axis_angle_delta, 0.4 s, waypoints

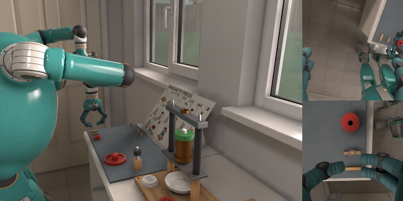R 337 48 61, 3 0 -100, -98 20 -3, 22, tips 0 -20 129, 12 19 131, -12 19 131. L 358 234 287, 0 0 -100, 0 -100 0, 126, tips 0 75 145, 12 -74 147, -12 -74 147. Base. Camera -101 -1084 521, 55 79 -27, 82 -57 1

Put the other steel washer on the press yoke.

right position: 0.3 0.1 -4.3; rotation: 0.87 -0.50 -0.03 0.6; gripper: 2.2; thumb: 0.0 0.0 0.0; index: 0.0 0.0 0.0; middle: 0.0 0.0 0.0
left position: 0.0 0.0 0.0
base: 0.0 0.0 0.0
